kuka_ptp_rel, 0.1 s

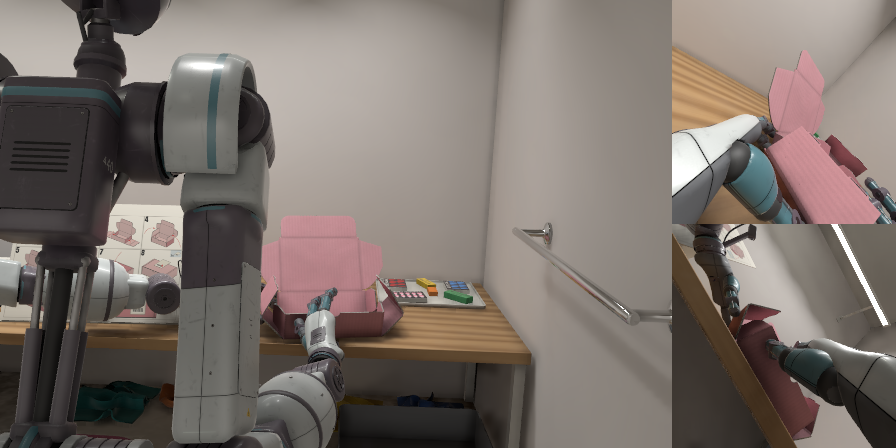R joints -11 1 17 121 -12 14 -2, 494 -376 819, 85 -38 -38, 49 26 83, 28, tips 88 108 106, 43 152 141, 7 162 149. L joints 67 30 -79 98 49 -6 79, 614 -207 838, -25 -92 -31, -96 26 0, 119, tips 21 6 154, 30 -152 137, 6 -136 150. Torso joints 475. Base. Camera -930 -379 1329, 98 1 -17, 2 -100 3

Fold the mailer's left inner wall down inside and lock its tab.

R: GRIP(28.5)
L: PTP_REL {A1 0.16, A2 0.02, A3 -0.16, A4 -0.08, A5 0.13, A6 0.13, A7 0.00}
L: SET_index({index_x -0.1, index_y 2.9, index_z 3.4})
L: SET_middle({middle_x 0.0, middle_y -1.7, middle_z -0.8})
